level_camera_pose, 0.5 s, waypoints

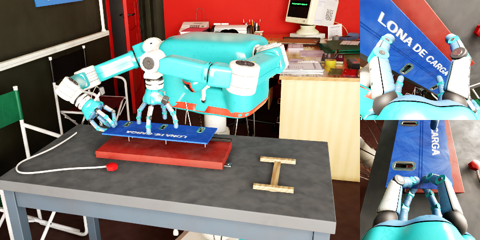R -267 507 1349, 75 62 -24, -63 55 -55, 12, tips 0 -10 120, 13 0 121, 0 15 122, -15 0 122. L -99 470 1263, -1 100 1, -35 1 -94, 121, tips 0 68 124, 68 0 123, 0 -67 123, -67 0 123. Base. Camera 578, -2 34 94, 100 4 0
R433627587575562476437555445012t500500500i500500500m500500500r500500500 L475618566499600501465501406121t500500500i500500500m500500500r500500500 B500500500

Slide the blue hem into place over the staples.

R433627587574563477436554445000t499506497i484504491m498477484r523504484 L490616563481598506415486448086t500486500i479500500m500522500r523500500
